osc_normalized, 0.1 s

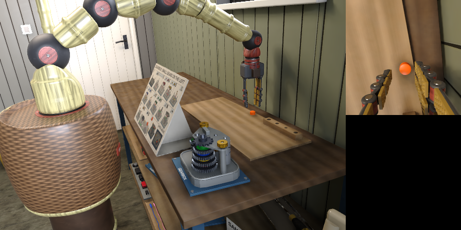R 784 255 68, 0 0 -100, 99 17 0, 40. Base. Camera 428 -911 494, -1 93 -36, 99 -3 -10

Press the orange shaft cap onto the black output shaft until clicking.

[0.010, 0.001, -0.042, 0.000, 0.000, 0.000, 0.39, 0.000, 0.000, 0.000]
